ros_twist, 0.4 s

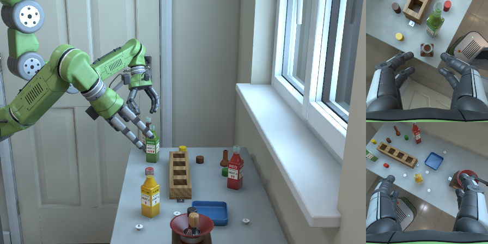R 581 -102 303, 43 45 -78, 71 -70 -1, 126, tips 18 -74 147, 18 74 147, -18 74 147, -18 -74 147. L 404 489 166, 27 -30 -91, -74 -67 0, 54, tips 18 35 147, 18 -35 147, -18 -35 147, -18 35 147. Base. Camera 1005 -1178 719, -24 92 -32, 97 26 1

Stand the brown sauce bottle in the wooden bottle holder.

right_twist: {linear: {x: 0.000, y: 0.000, z: 0.000}, angular: {x: 0.00, y: 0.00, z: 0.00}}
right_gripper: {position: 0.126}
right_thumb: {thumb_x: 0.000, thumb_y: 0.000, thumb_z: 0.000}
right_index: {index_x: 0.000, index_y: 0.000, index_z: 0.000}
right_middle: {middle_x: 0.000, middle_y: 0.000, middle_z: 0.000}
right_ring: {ring_x: 0.000, ring_y: 0.000, ring_z: 0.000}
left_twist: {linear: {x: 0.013, y: -0.018, z: -0.041}, angular: {x: 0.00, y: 0.00, z: 0.00}}
left_gripper: {position: 0.054}
left_thumb: {thumb_x: 0.000, thumb_y: 0.000, thumb_z: 0.000}
left_index: {index_x: 0.000, index_y: 0.000, index_z: 0.000}
left_middle: {middle_x: 0.000, middle_y: 0.000, middle_z: 0.000}
left_ring: {ring_x: 0.000, ring_y: 0.000, ring_z: 0.000}
cmd_vel: {linear: {x: 0.000, y: 0.000}, angular: {z: 0.000}}
